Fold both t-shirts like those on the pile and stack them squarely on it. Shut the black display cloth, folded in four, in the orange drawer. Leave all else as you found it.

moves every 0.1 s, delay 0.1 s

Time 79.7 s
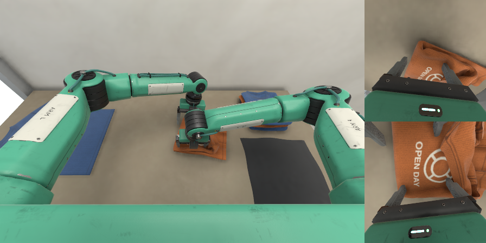C552 R512654336500598517600500500109e603582328 L509649363489597480599511500085e431575338 E500552

L508500496496499501482
L510500496496499501500
L511501495496500500485
L510501496496500498500
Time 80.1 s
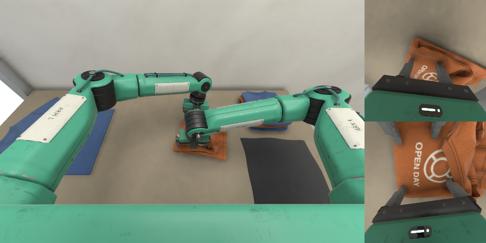C552 R512654336500598517600500500109e603581328 L513650362487596474599514501050e437576338 E500552

L508501497496500496490
L507501496497500493487
L508502495497500491490
L507502496497500489490
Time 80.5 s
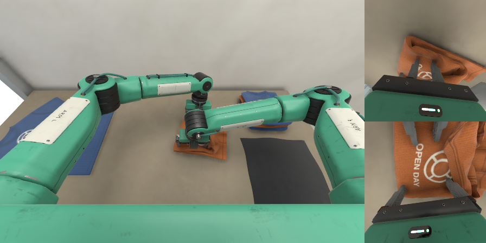C553 R512654336500598517600500500108e602581328 L516650361492595469600508500032e439578338 E500552

L506502496497500489490
L506502496498499488490
L506502495498500489493
L505501496498500492500
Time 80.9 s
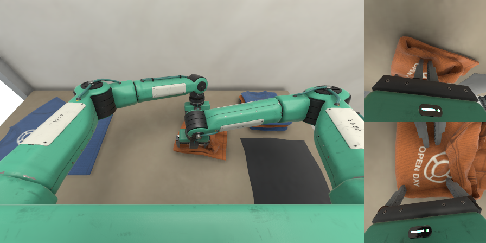C552 R512654336500598517600500500108e602581328 L520652359509593465600490500006e434583336 E500552

L506501497499500496500
L509500498500500497500e505501500
L513499497500500497500e508500500
L516499497500500496500
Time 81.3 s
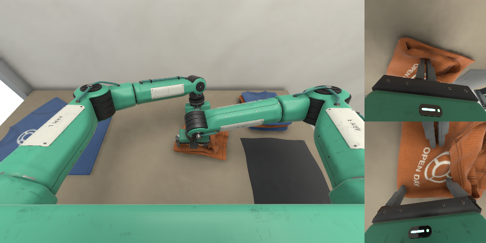C552 R512654336500598517600500500108e603581328 L523652359515592464599484500006e433585336 E500552

L518500496500500495500
L518500496500500495500
L518499496500500495500
L518500496501500497500
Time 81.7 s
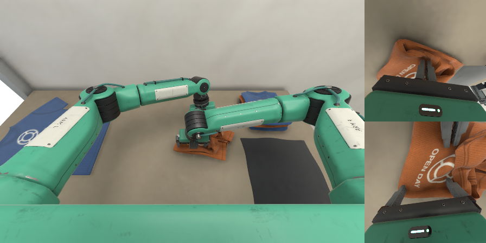C552 R512654336500598517600500500108e603582328 L529652358520591463598479500006e436587336 E500552

L518500496
L517500496501499502500
L516500496501499504500
L516500496502500505500e523493500
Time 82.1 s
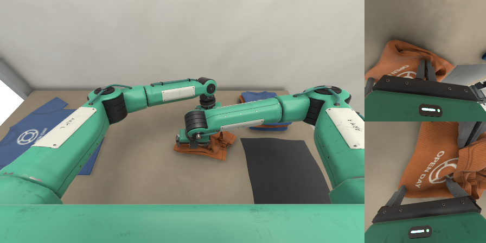C552 R512654336500598518600500500108e603582328 L538652356520591464598478500006e442588335 E500552

L516500496502500504500
L516500496502500504500
L516500496502499504500
L515500496502499505500
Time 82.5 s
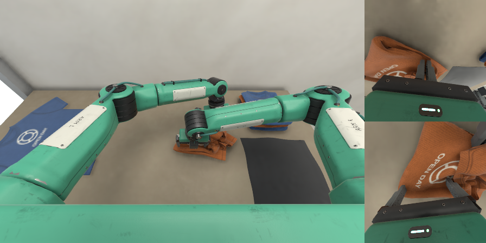C552 R512654336500598518600500500108e602581328 L544651355514593466599485500006e451585335 E500552

L515500496501500506500
L515500497501500506500
L515500497502500506500
L513500497502500506500
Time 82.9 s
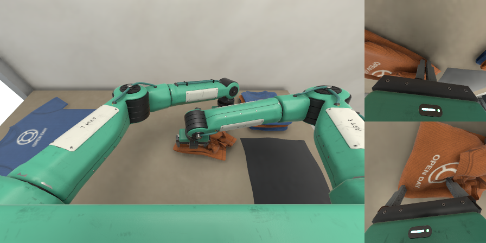C552 R512654336500598517600500500108e602581328 L550652354508594468600492500006e462584333 E500552

L512500497502500505500
L508500498502500504500
L505499499
hold
